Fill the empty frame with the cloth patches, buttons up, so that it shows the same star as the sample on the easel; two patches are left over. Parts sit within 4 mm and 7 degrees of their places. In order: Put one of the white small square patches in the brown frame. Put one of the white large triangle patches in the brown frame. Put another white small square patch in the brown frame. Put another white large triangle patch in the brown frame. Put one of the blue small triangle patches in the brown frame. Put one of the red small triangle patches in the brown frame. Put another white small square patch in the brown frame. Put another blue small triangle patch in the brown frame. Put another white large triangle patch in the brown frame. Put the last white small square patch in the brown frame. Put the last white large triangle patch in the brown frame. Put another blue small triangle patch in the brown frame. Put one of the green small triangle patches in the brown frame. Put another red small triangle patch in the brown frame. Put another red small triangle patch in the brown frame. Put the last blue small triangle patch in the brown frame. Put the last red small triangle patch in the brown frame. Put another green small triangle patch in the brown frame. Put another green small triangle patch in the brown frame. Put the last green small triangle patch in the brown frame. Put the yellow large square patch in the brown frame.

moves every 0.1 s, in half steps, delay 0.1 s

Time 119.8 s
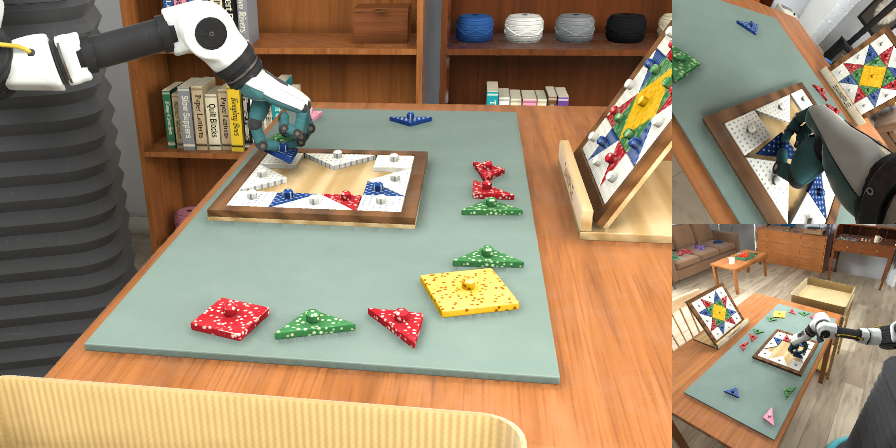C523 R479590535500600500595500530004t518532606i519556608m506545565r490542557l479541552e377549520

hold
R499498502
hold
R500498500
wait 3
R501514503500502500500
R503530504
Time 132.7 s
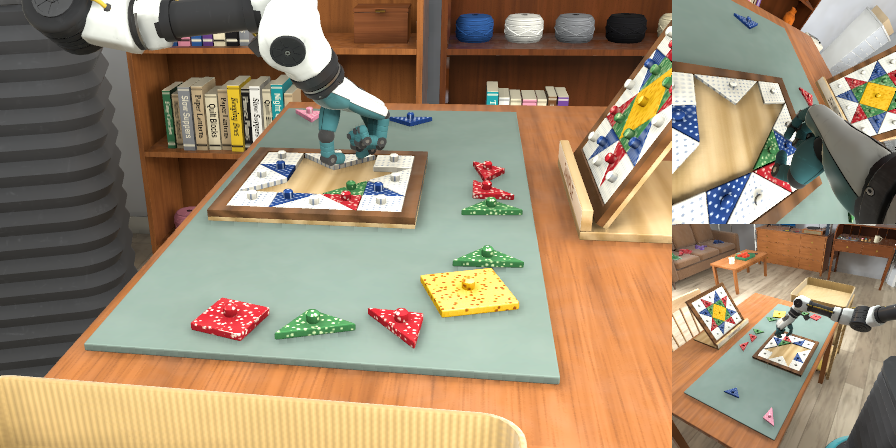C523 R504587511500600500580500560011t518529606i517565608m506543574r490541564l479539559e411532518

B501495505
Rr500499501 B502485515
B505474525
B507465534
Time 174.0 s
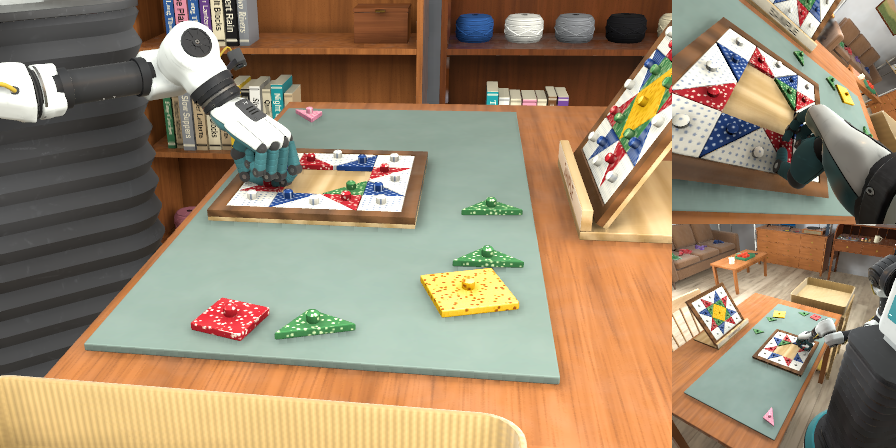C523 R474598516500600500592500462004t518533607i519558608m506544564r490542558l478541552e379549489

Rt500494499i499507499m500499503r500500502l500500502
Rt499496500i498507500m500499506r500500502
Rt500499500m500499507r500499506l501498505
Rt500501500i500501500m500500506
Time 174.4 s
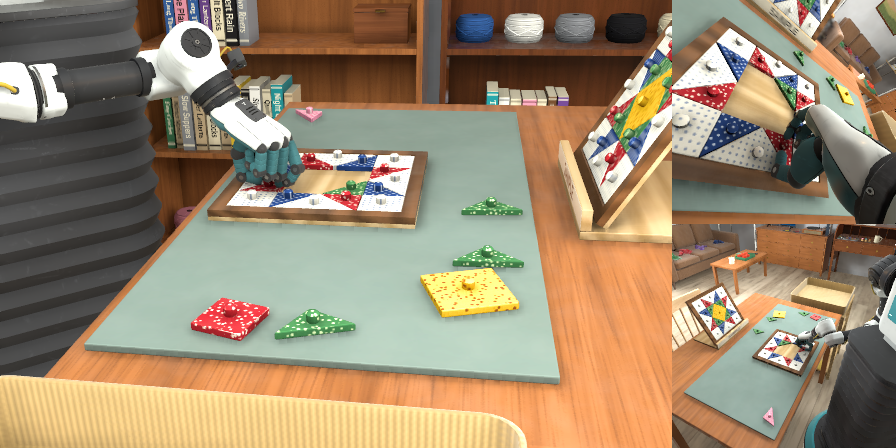C523 R474598516500600500592500462012t517527606i518565607m506543568r490541559l478541554e379549489

R499492502m500500504r500499505l500500503
R499480502i500499500m500500503r500500502l500500502
R506466496498504499500r500500502l500500502
R518454487498514499500
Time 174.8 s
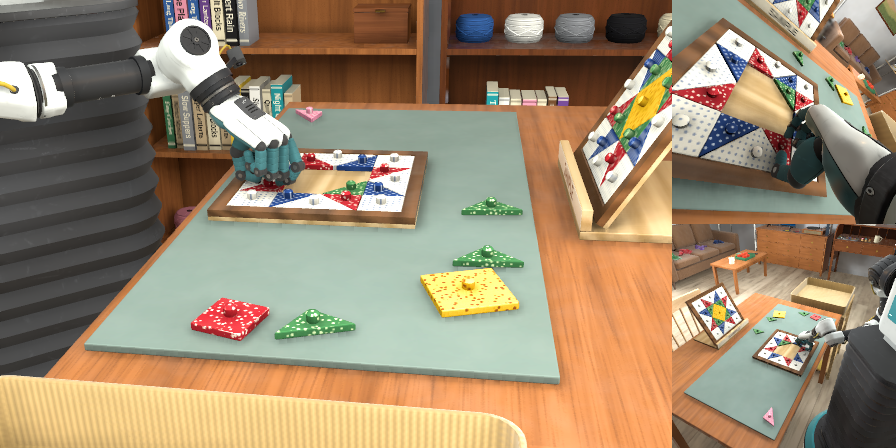C523 R474596516500600500592500462011t518528606i518566607m506543573r490540565l478540558e379549489

R531462473500524500500
R544480462500536500500
R553492448500546500500
R554496438500554500500
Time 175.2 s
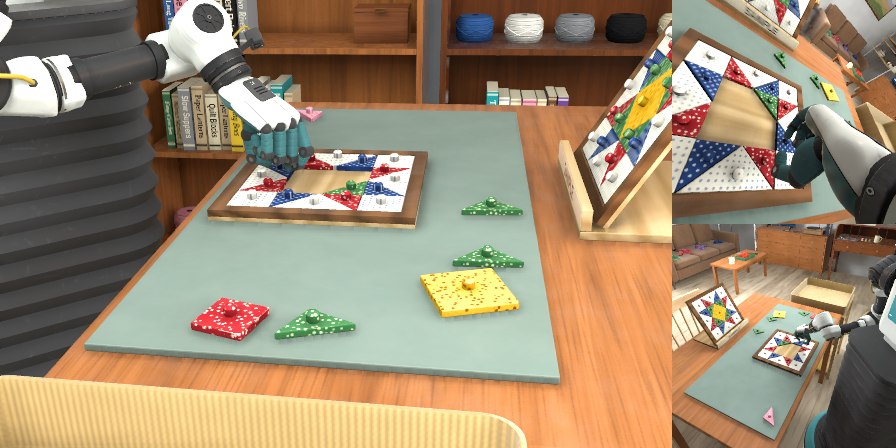C523 R481590509501600500583500444011t518528606i517565608m507543574r490540566l478539559e393548480

R556496429499558502500
R552496428499558502500
R546496427498558499500
R539496428498558499500
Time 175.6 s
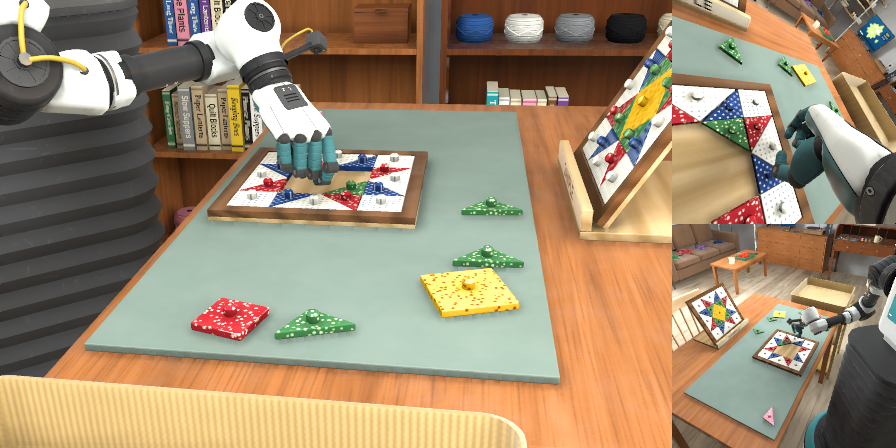C523 R492589494500600501553501415011t518528606i517565608m507543574r490540566l478539559e412542470

R534496428498560499500
R529496425500558500500
R524496425500558500500
R519494422499558502500
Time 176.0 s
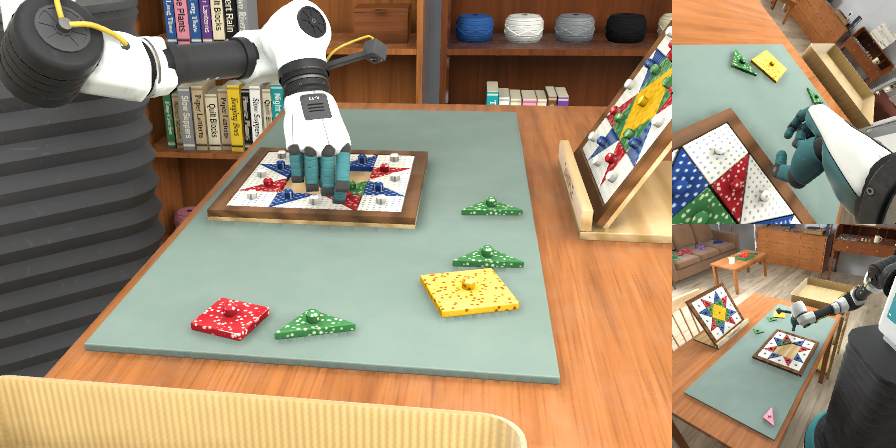C523 R498590480501600501519500402011t518528606i517565608m507543574r490540566l478539559e422535465

R514496422499558502500
R509496420500558500500
R503496419500558500500
R498494419500558500500
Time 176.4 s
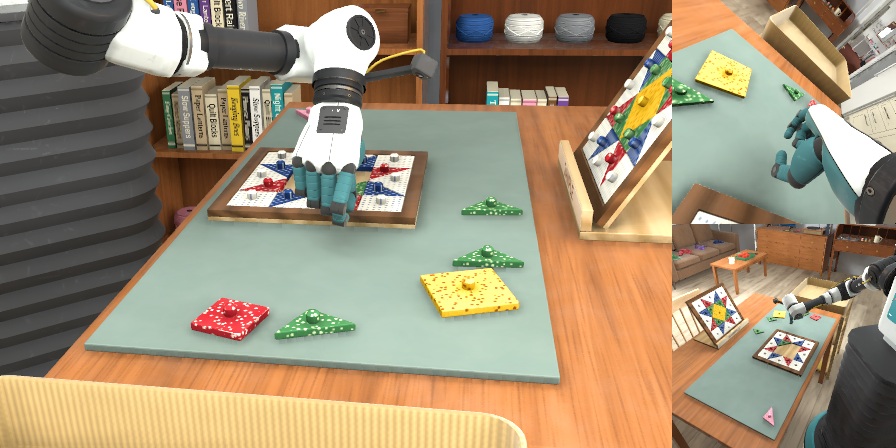C523 R502590461500600501472501404011t518528606i517565608m507543574r490540566l478539559e434522458

R492494418500560500500
R486494417498558499500
R480496416499558502500
R476496414499558502500
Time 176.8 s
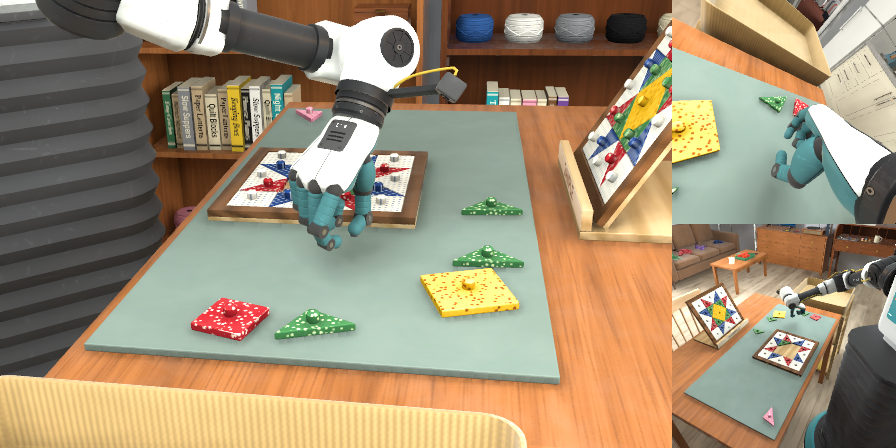C523 R501590446501600500439501421011t518528606i517565608m507543574r490540566l478539559e439515456

R472496417500556500500
R471494425500550500500
R472498439500542500500
R476504454498532499500
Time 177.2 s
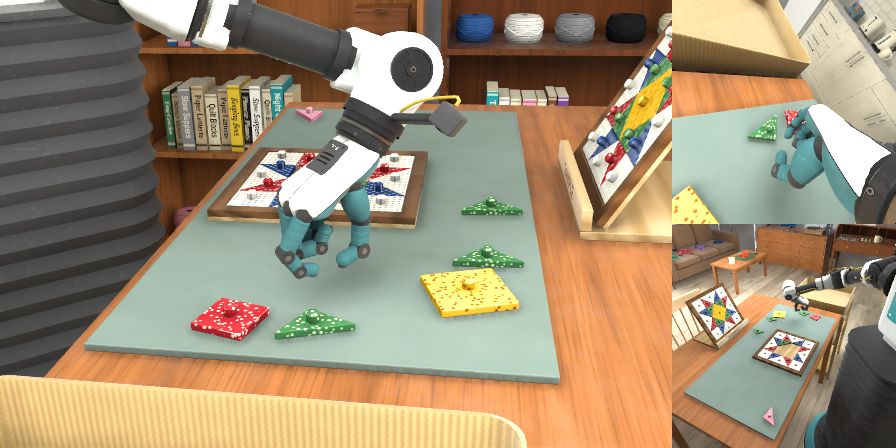C523 R495590426500600501411500454011t518528606i517565608m507543574r490540566l478539559e444513458

R481506475498518499500
R489500490
hold
R498494504499500502500
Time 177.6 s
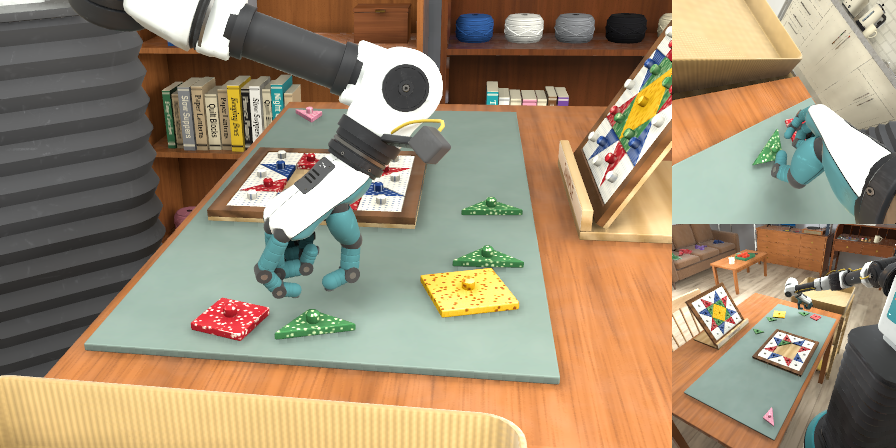C523 R493591421501600500406501465011t518528606i517565608m507543574r490540566l478539559e445515459

hold
hold
hold
hold
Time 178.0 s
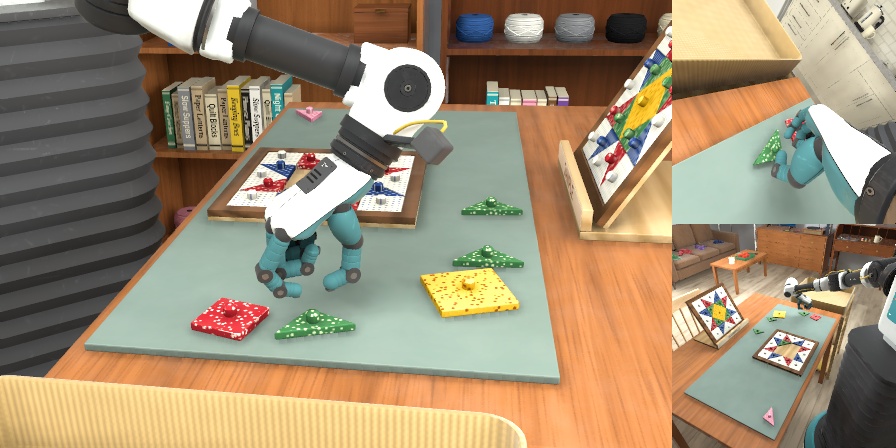C523 R493591421500600500406500465011t518528606i517565608m507543574r490540566l478539559e446516461

R494494504
R492492503
hold
R494492504
hold
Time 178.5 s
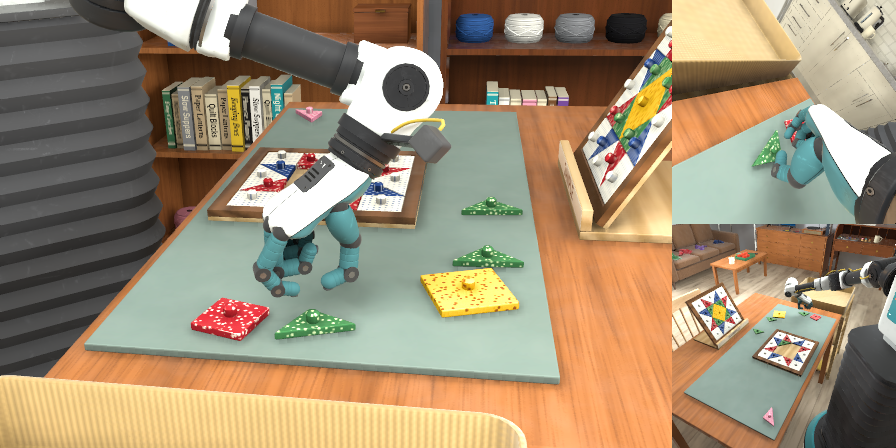C523 R492591421500600500406500465011t518528606i517565608m507543574r490540566l478539559e445515459

hold
R496500503
R497520501
R497540501
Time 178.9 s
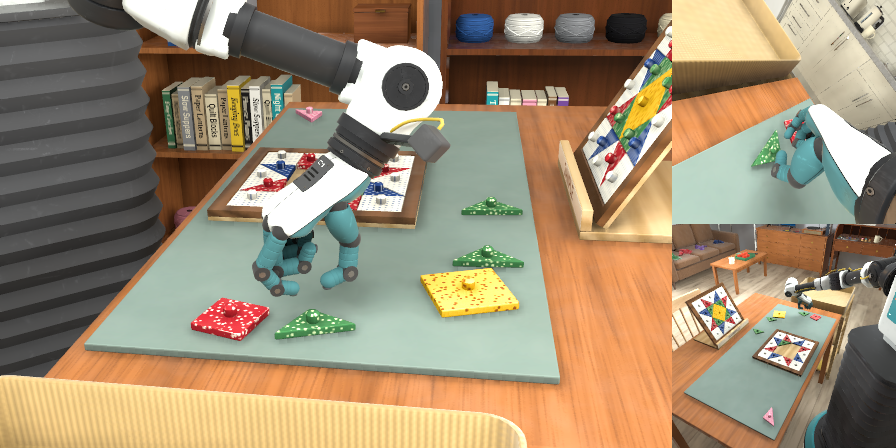C523 R492591421500600500406500465011t518528606i517565608m507543574r490540566l478539559e445517461

R498540504
R497526505
R496510504
hold
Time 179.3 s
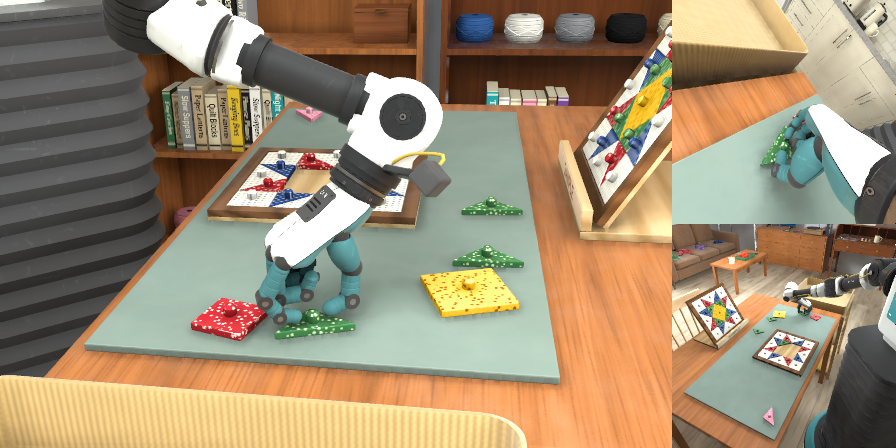C523 R493599421500600500406500465011t518528606i517565608m507543574r490540566l478539559e450523469

hold
Rt500505500i501496500
hold
Ri501496500
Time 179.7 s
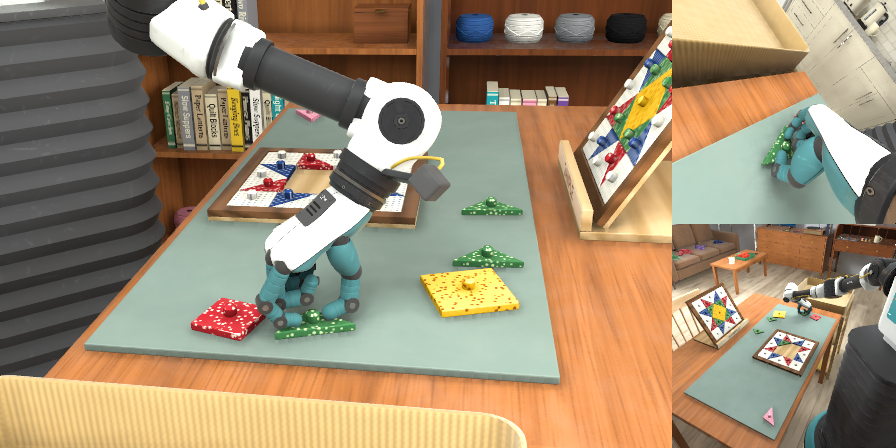C523 R492599421500600500406500465008t518530606i518563607m507543574r490540566l478539559e450523469

Rt500501500i500496500
Rt500497500i500496501
Ri500496501
Ri501496500
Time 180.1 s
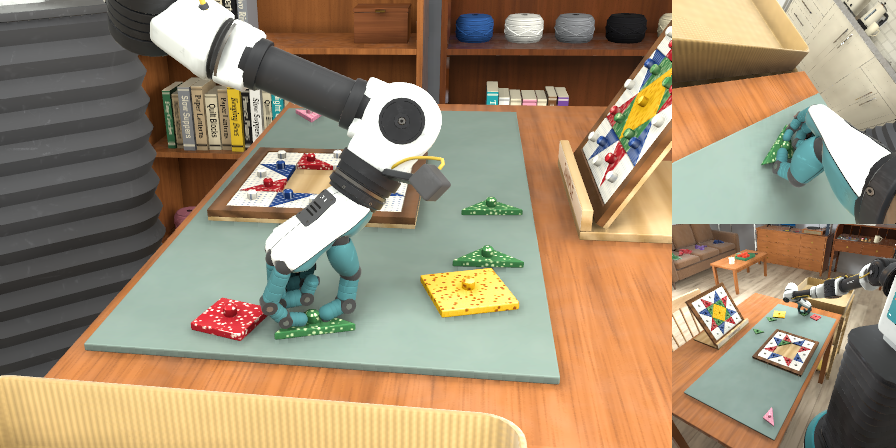C523 R492599421500600500406500465006t518530606i518558608m507543574r490540566l478539559e450523469

R496496504501500498500i501495500
Rt500502499i500499499
Rt500505498i500498498m500500497r500500497l501500498
R497494505
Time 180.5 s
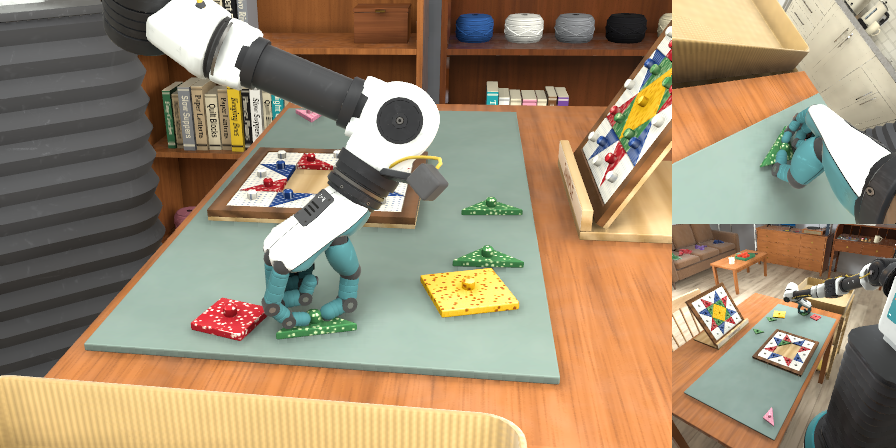C523 R492599421500600500406500465005t518530606i519556608m507543574r490540566l478539559e449523468

R497488505t500504499i500497499m500500497r500500497l501500497
R496478503t500502499m500500497r500500497
R495466502i501495498m500500497l500500498
R496458503498498499500m500500497r500500497l500500498
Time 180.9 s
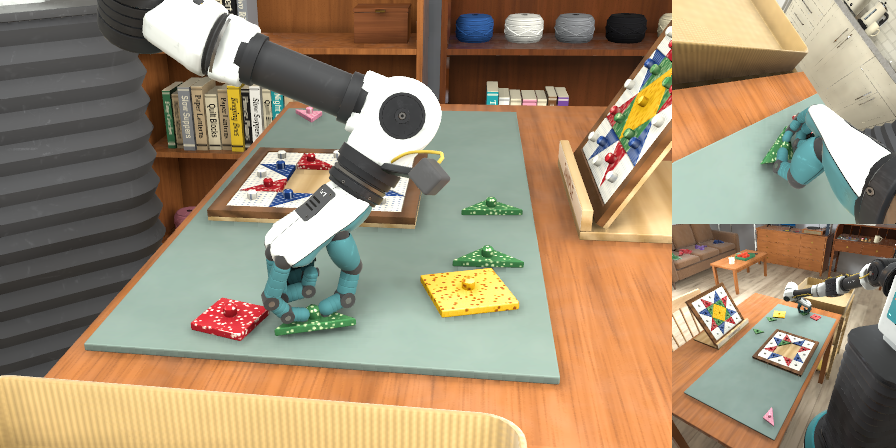C523 R493596421500600500406500465003t518533606i518558608m507543569r490540561l479539556e447520465

R501456516500492500500m500500497r500500497l500501498
R503458535500482500500
R507472557500468500500m500500497r500501498l500501498
R508486573500458500500
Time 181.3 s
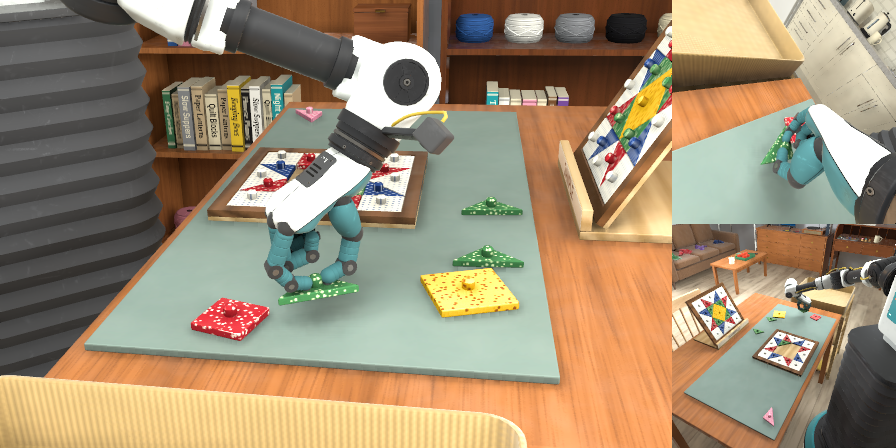C523 R494590427500600499412500453003t518533606i519557608m507543566r490540559l478540553e442510455

R510494588502450501500
R510496597502444501500m500501499r500501499l500501499
R509496603502440501500
R505496601500440500500
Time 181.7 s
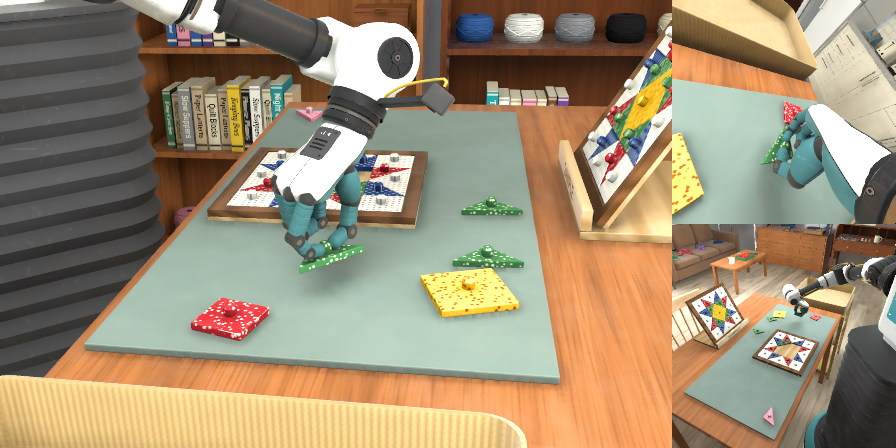C523 R496589446500600500436500423003t518533606i519557608m507544564r490541557l478541552e439508453

R500496598500442500500
R498498597501440498500
R495498598500440500500
R493498599500442500500
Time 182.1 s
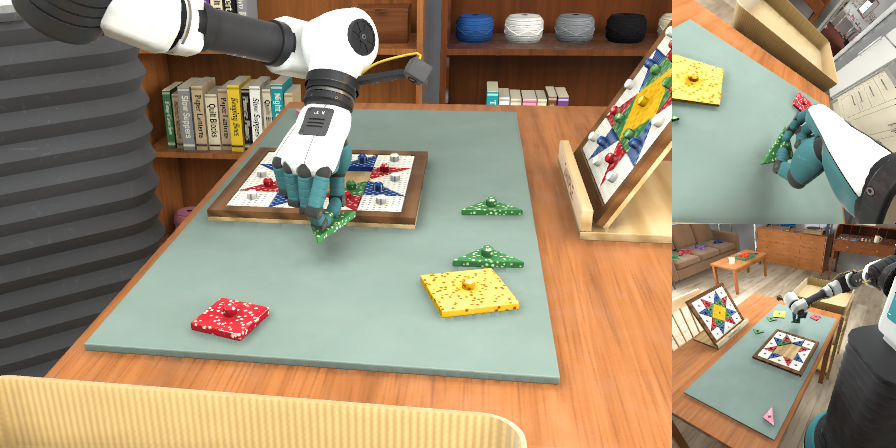C523 R496589466500600500474500403003t518533606i519557608m507544564r490542557l478542552e431522457

R490498600500442500500
R486500598500440500500
R482500598500440500500
R480500597500440500500
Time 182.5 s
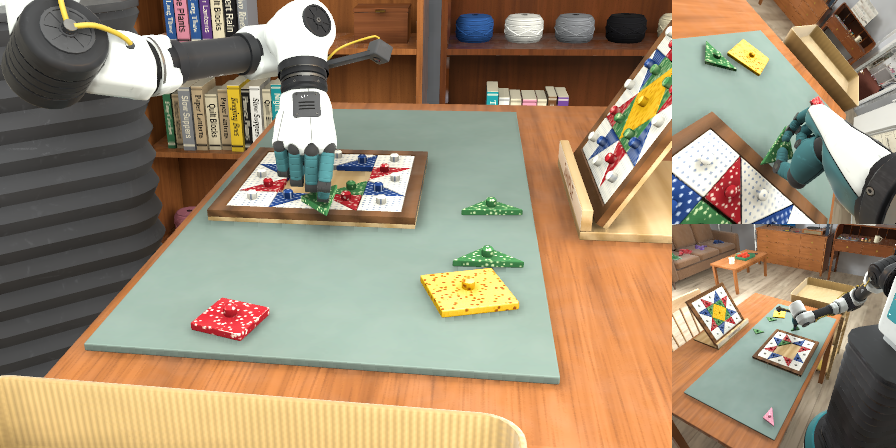C523 R493589486500600500517500401003t518533606i519557608m507544564r490542557l478542552e419542471

R476500597500440500500
R474500597500440500500
R473500589499446497500
R475500577499452497500
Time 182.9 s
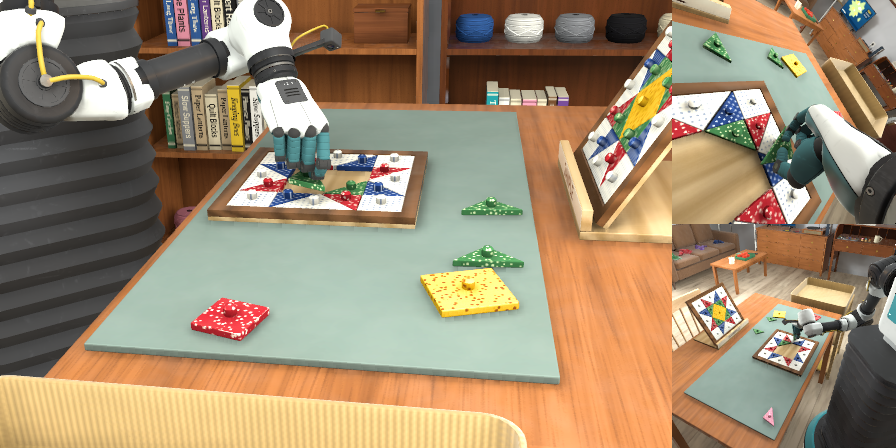C523 R488589506500600500555500416003t518533606i519557608m507544564r490542557l478542552e404554489

R478502561500462500500
R483504543500472500500
R490504524t499501500i501495497r500501500
hold
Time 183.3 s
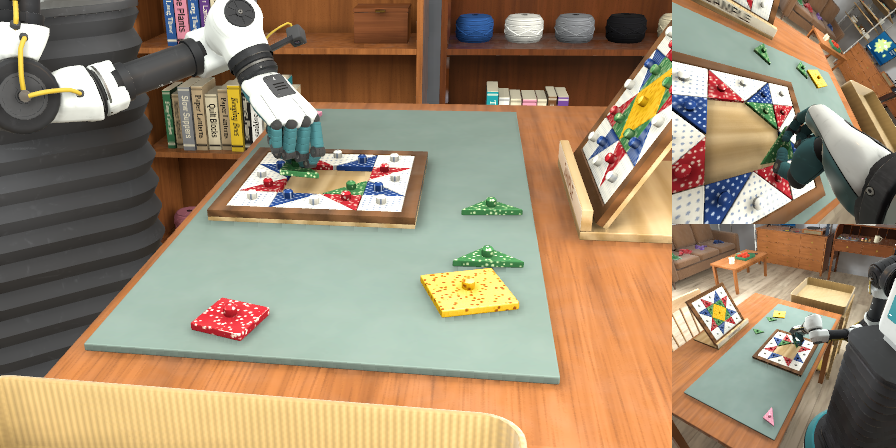C523 R484590515501600500571499429003t518533606i519557608m507544564r490542557l478542552e395556499

hold
hold
hold
hold
R502500501500498500500
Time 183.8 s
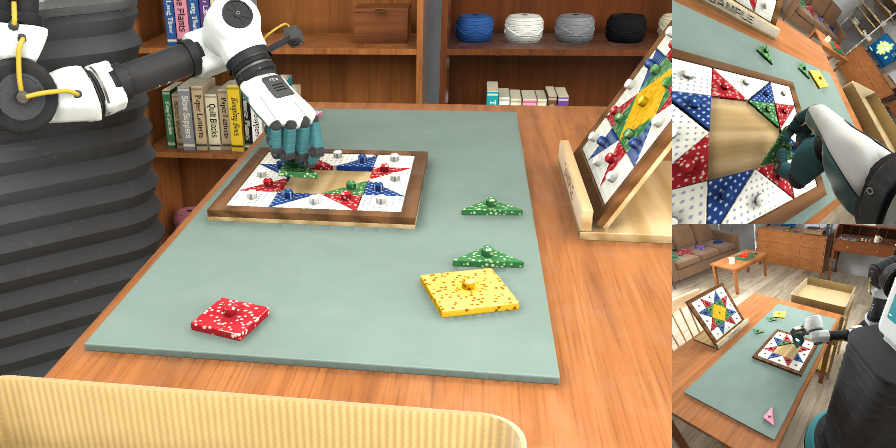C523 R484590515501600500571499429003t517533607i519557608m507544564r490542557l478542552e395556499

R504500502
hold
R501498503
hold
R499500502
R500512504500502500500
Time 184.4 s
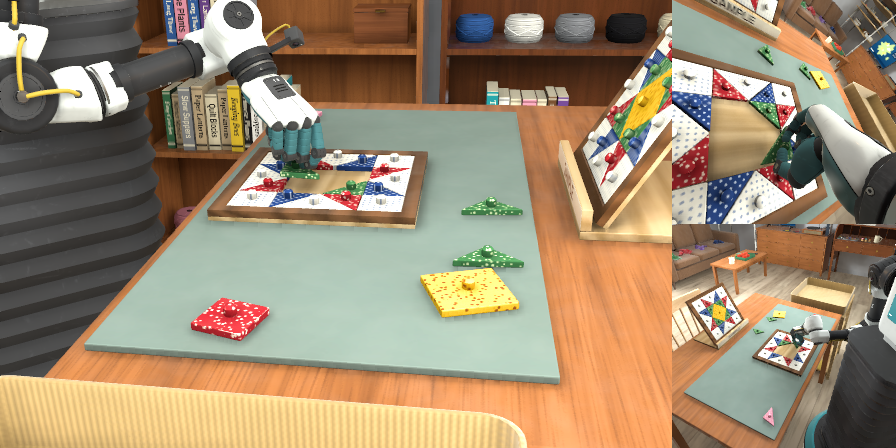C523 R485590515501600500571500430003t517533607i519557608m507544564r490542557l478542552e395556498

R500528504
R500530504500502500500
R499524502
R500514500
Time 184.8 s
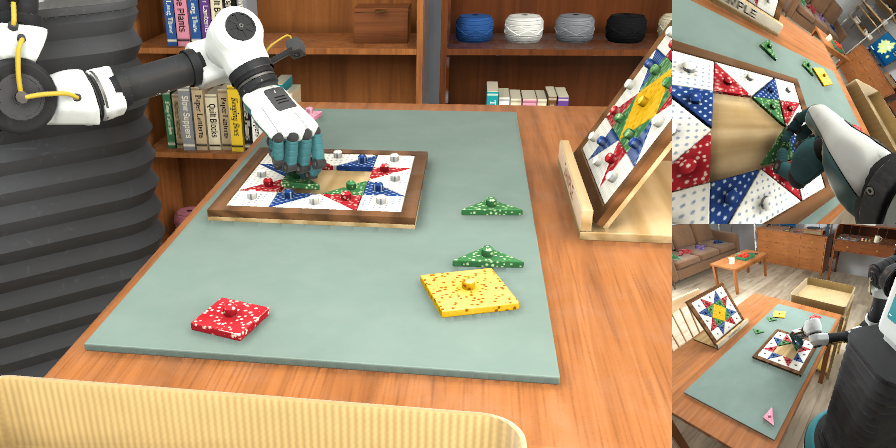C523 R485596515500600500571500429003t517533607i519557608m507544564r490542557l478542552e394557500

R498506499
R496500498
R495500497
R495500497
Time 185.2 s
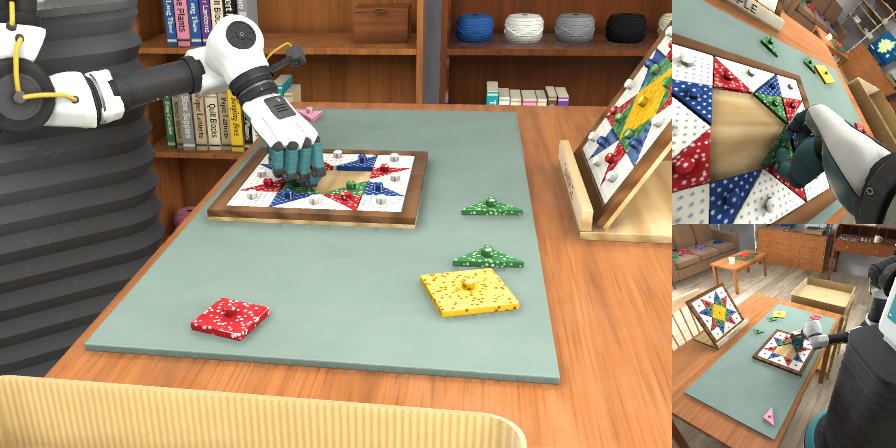C523 R484597515501600500571500429003t517533607i519557608m507544564r490542557l478542552e393556499

R495500497
R495500497
hold
hold
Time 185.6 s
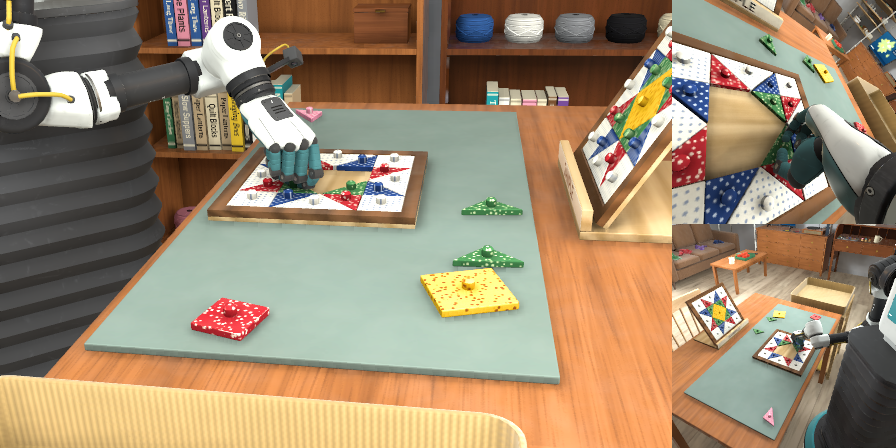C523 R484597514501600500571499429003t517532607i519557608m507544564r490542557l478542552e392556498

Ri500496498
Rt500500499i500498499
Rt500499500i500501500
Rt500497500i500503500
Rt500495502i500505500
Rt500494500i499508500m500499504r500498502l500499501
Rm500500506r500497504l501498505
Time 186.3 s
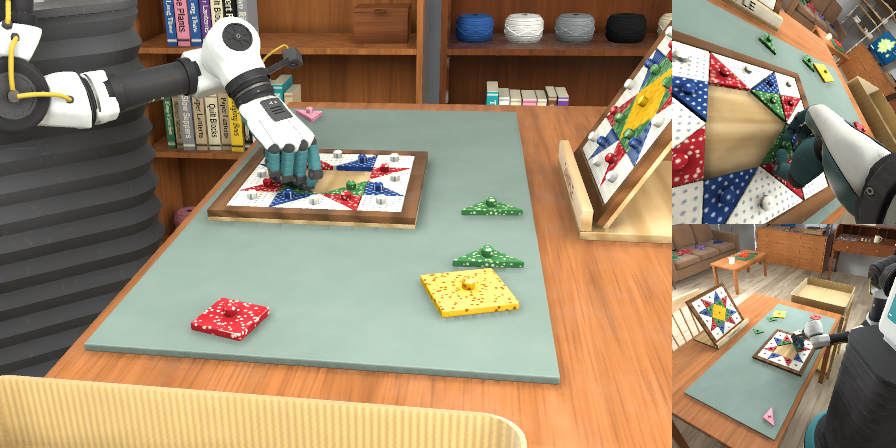C523 R483598514501600500571500429008t518530607i519561608m507544564r490542557l478542552e392556498

Rt499496500i499503500m500499507r500497504
Rm500500506r500500506l500499502
R501488503t500500499m500500505r500501505l500499504
R502476501t500504499i500497499m500500501r500501502l500500502
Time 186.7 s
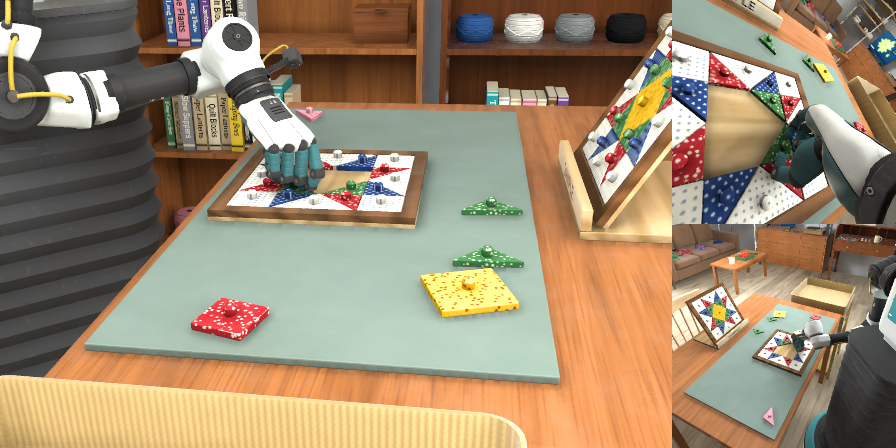C523 R483598514500600500570500429014t517525607i517566608m507543572r490540563l478539556e392556498

R512462490500498500500t501505499i501496499m500500497r500501498l501501499
R527454478500494500500r500500497l501501497
R546466458500488500500t500500501i500502501m499500502r500500502l500500502
R561484441500484500500r500500502l500499503
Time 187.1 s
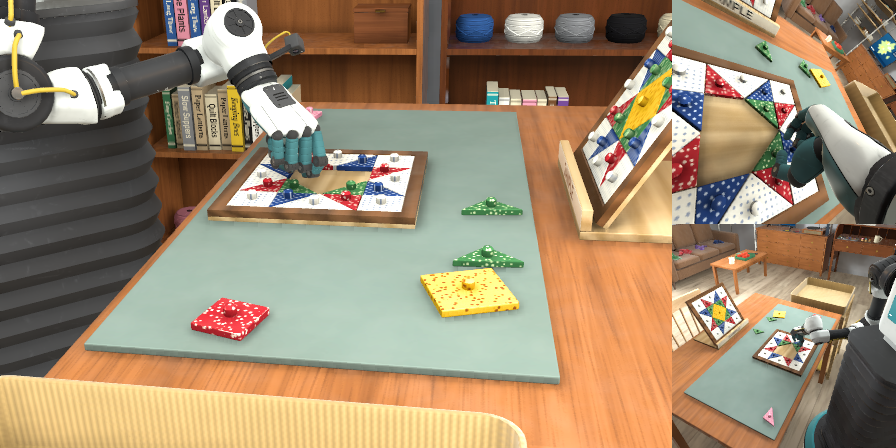C523 R486591512501600500572500430008t518530606i518562607m507543571r490541563l479540556e396554492

R573494431499482502500m500500503
R578496425500480500500r500500501
R583496423500478500500
R586496418500476500500
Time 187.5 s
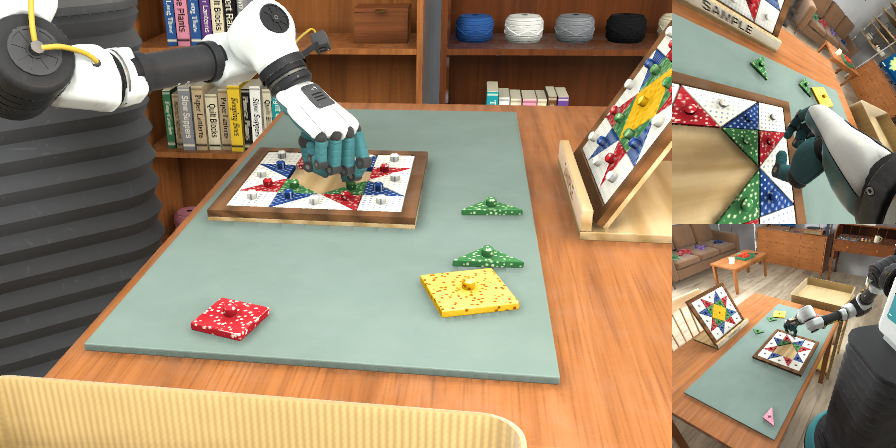C523 R500590498500600500580500440011t517528607i518565608m506543574r491541565l479539559e413538466

R591494416500476500500
R590494415499478497500
R591494413499478497500
R591496413501476498500
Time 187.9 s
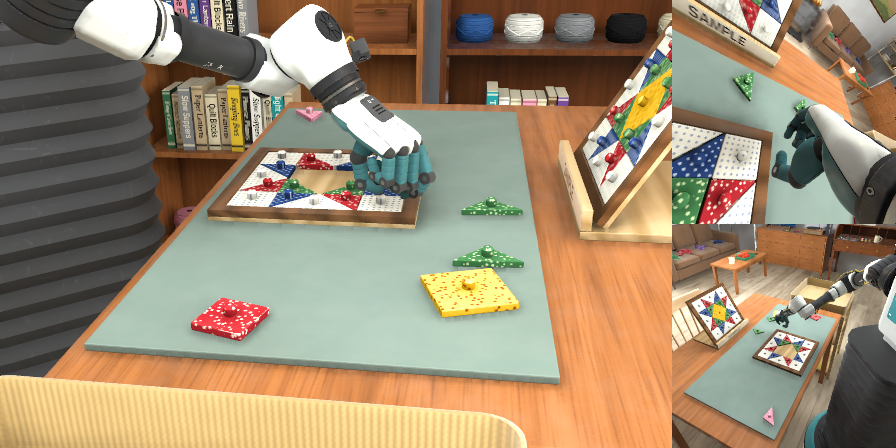C523 R521590478500600500590500456011t517528607i518565608m506543574r491540566l479539559e432512452

R587496416501476498500
R576496424499480497500
R559502440498484499500
R545508455498488499500
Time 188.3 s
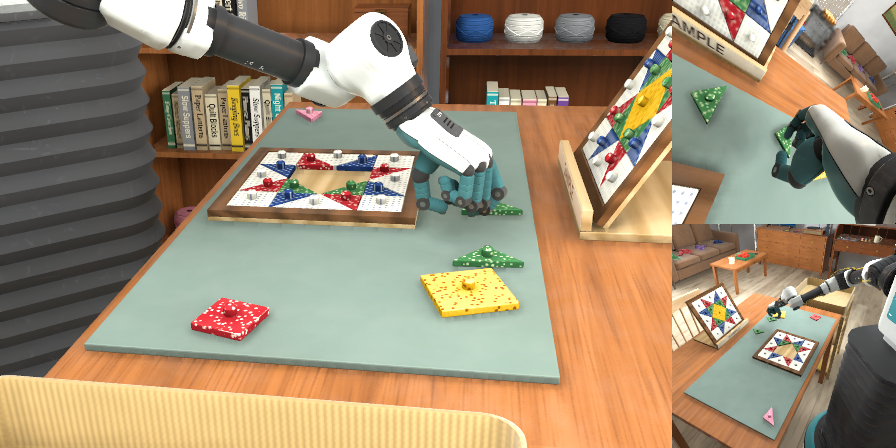C523 R538589461500600501595500470011t517528607i518565608m506543574r491540566l479539559e439516457

R525510477498492499500
hold
hold
R496498503
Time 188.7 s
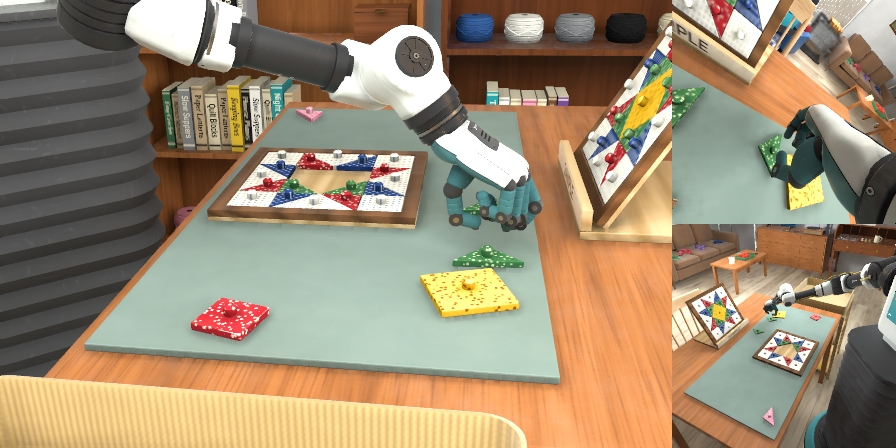C523 R543591456500600501597500475011t517528607i518565608m506543574r491540566l479539559e441520460

hold
hold
R497512501
R497534501
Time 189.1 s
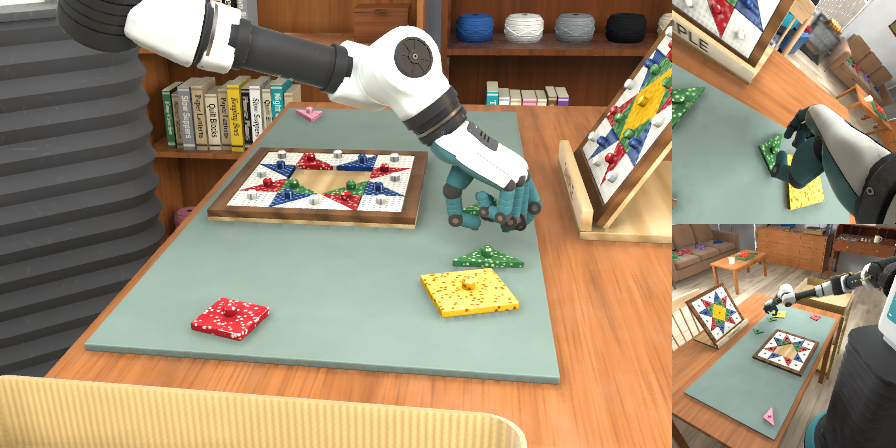C523 R543591456500600500597500475011t517528607i518565608m506543574r491540566l479539559e441521461

R496542503
R498530504
R498514504
R499502502
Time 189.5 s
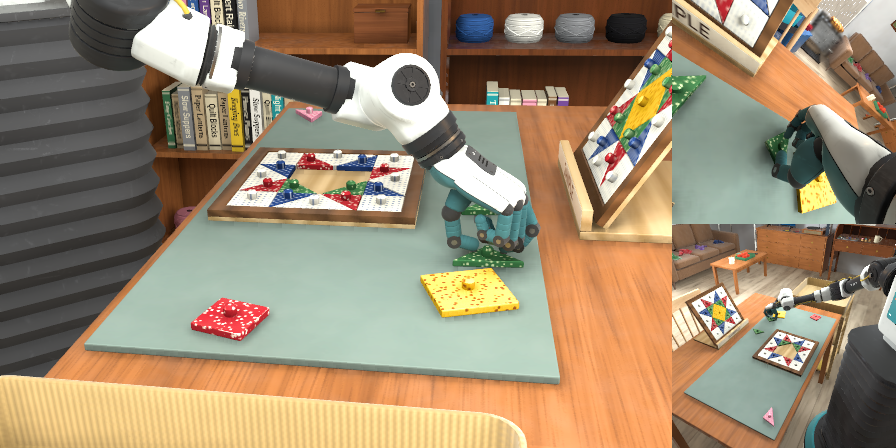C523 R543599456500600500597500475011t517528607i518565608m506543574r491540566l479539559e441527467

R497498501
hold
Rt500502499i499499500
Rt500505499i500495500
Rt500505500
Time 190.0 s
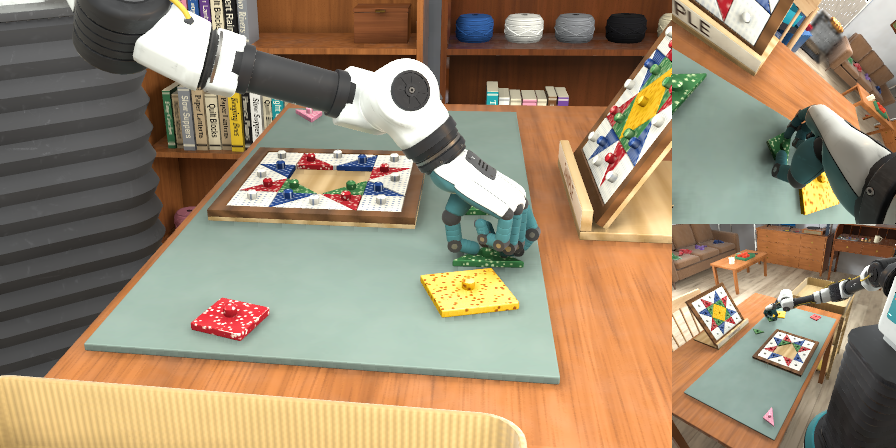C523 R543599456500600500597500475010t517529606i517565608m506543574r491540566l479539559e442527467

Ri500495500
Rt500497500i500495500
hold
Ri500495500
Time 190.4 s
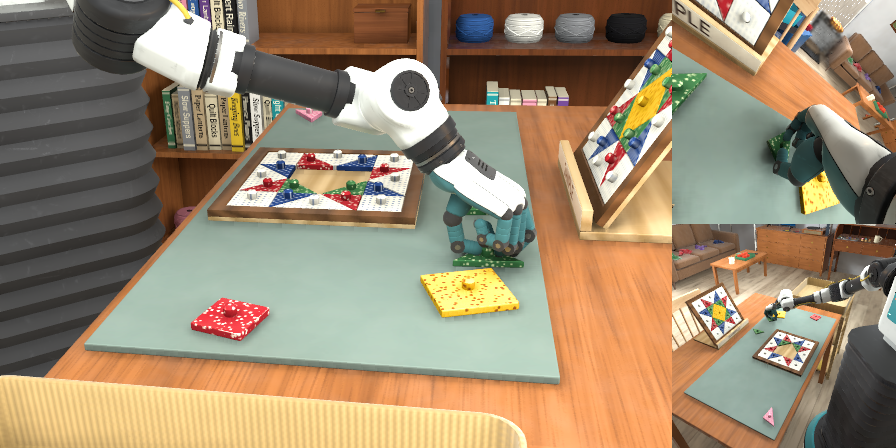C523 R543599456500600500597500475005t517531606i518559608m507543574r491540566l479539559e441527467

Rt500502499i500499499
Rt501505499i501498499m500500497r500500497l500501498
Rl501500497
Ri500497499m500500497
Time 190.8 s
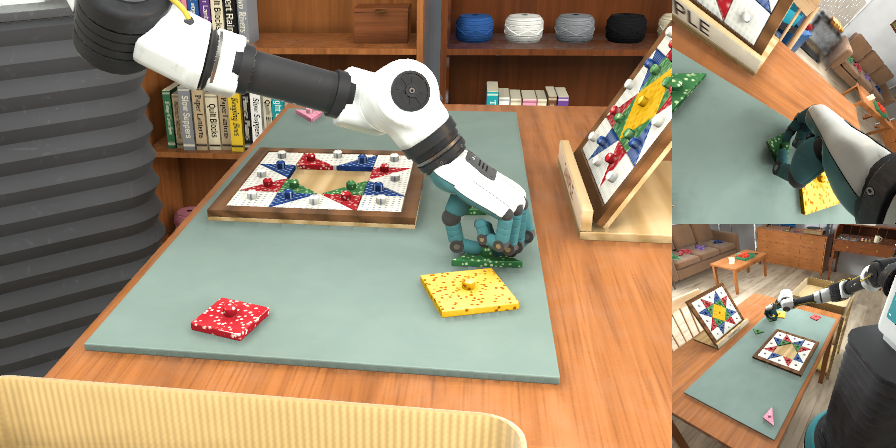C523 R543599456500600500597500475003t518532606i519557607m507543572r491540564l479539558e441527467

R499492502t500503499m500500497r499500497l501500498
R499484502m500500497l500500498
R499474502i501496498m500500497r500500497l500500498
R499464502m500500497r500500497l500500498
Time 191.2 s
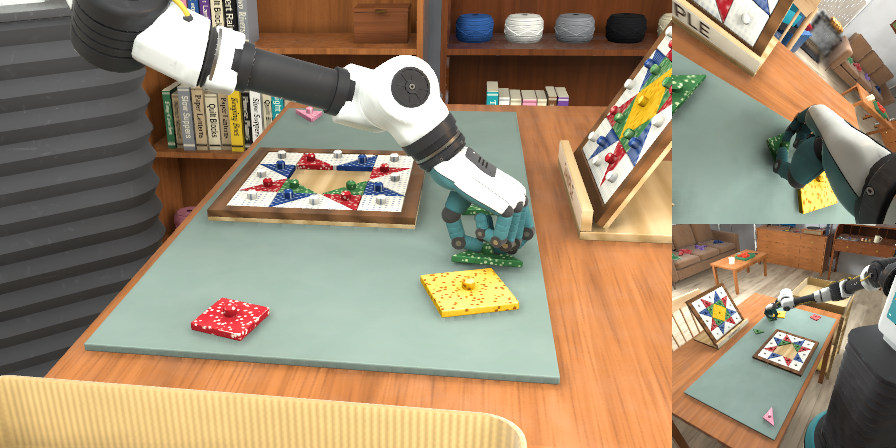C523 R543598456500600500597500475003t518533606i518558608m507543569r490540561l479539555e441527466

R492458512500502500500t500501499i501497498m500500497r500501498l500501498
R483456529500508500500i500498499m500501498l500501499
R471468553500516500500t499500499m500501500r500501500l500501500
R460482574500524500500i500497499m500500502r500501501l500500501
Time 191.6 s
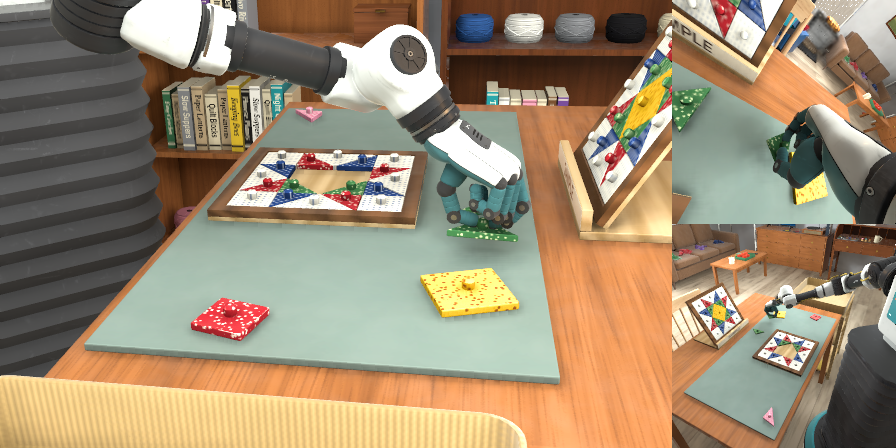C523 R540590462500600500595500469003t518533606i518558608m507544566r490541559l478540553e439520459

R451494592500530500500
R444498606500536500500t500502500i501496498
R443498613502538501500i501495498m500500499
R443498614502538501500t500503499r500500499l501501499
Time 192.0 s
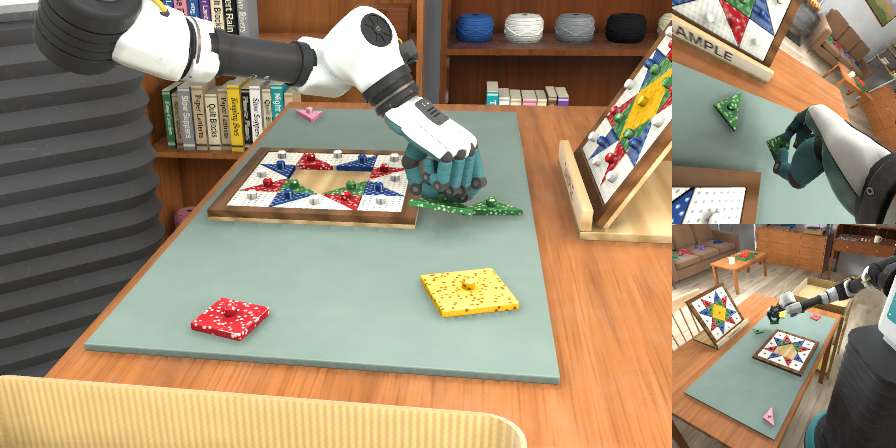C523 R531589479501600500587499450003t517533606i518558608m507544567r490542560l478540554e434526461

R442498616499538502500m500501498r500501498
R442498616499538502500i501495497l500501498
R441498618501538503500
R441500618501536503500m500500499
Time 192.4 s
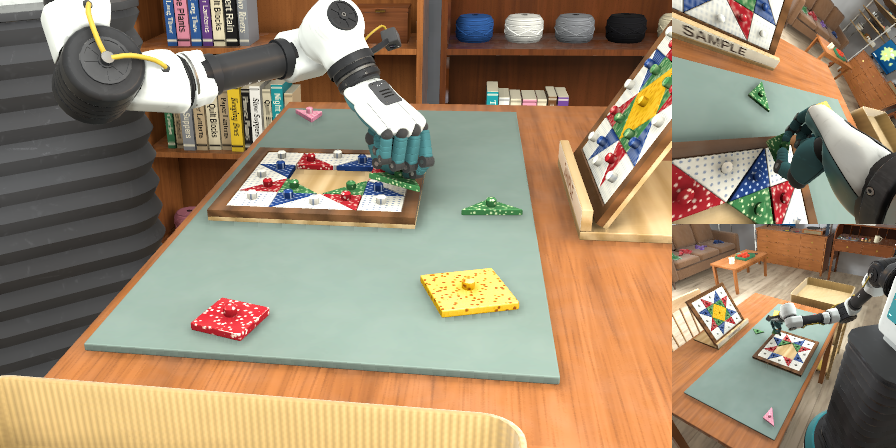C523 R517589505501600500567499426003t517533606i519557608m507544565r490542558l478541552e426551491

R443500613499534502500
R449500602499532502500
R459502582501526503500
R469504561502520501500
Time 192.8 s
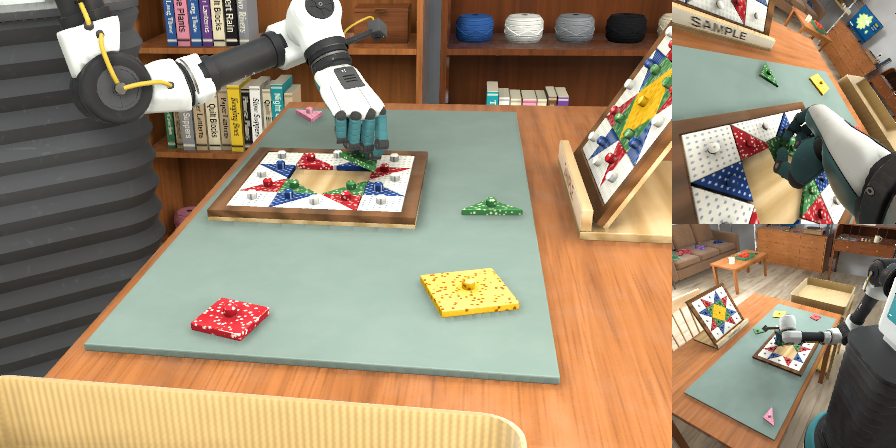C523 R507589525500600500549500413003t517533606i519557608m507544565r490543558l478541552e421559519

R481502538500512500500
hold
hold
hold
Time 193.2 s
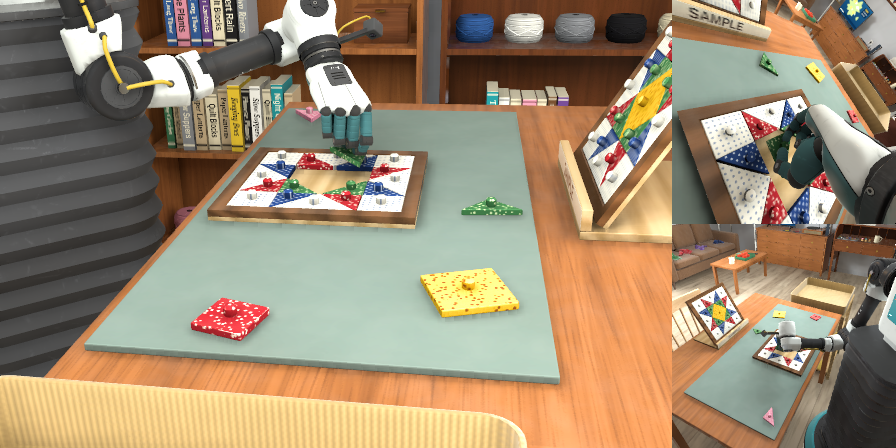C523 R505590530500600500544500410003t517533606i519557608m507544565r490543558l478541552e420559525

R499500502
R501516503500496500500
R501530503500492500500
R499532502
